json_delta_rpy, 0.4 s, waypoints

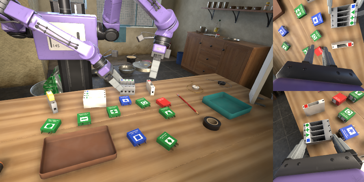R 401 259 40, 10 67 -74, 99 -15 0, 89. L 515 383 133, 14 -18 -97, -88 43 -21, 30. Camera 1096 146 382, -85 25 -47, 24 97 7

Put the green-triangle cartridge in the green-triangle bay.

{"right": {"position": {"x": 0.1, "y": 0.5, "z": 0.3}, "rotation": {"roll": -0.8, "pitch": -0.3, "yaw": 0.0}, "grip": 0.83}, "left": {"position": {"x": 11.5, "y": 7.5, "z": -0.9}, "rotation": {"roll": 4.4, "pitch": -1.3, "yaw": -6.6}, "grip": 0.62}}
